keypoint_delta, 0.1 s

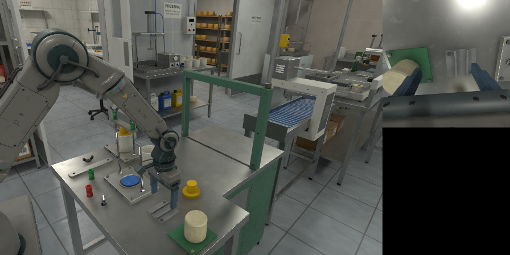R -71 550 672, -1 100 0, -71 -1 71, 92. Base. Camera 663, 2 40 92, 100 -4 0

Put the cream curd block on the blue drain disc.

R552490473500500499500501499 B500500500
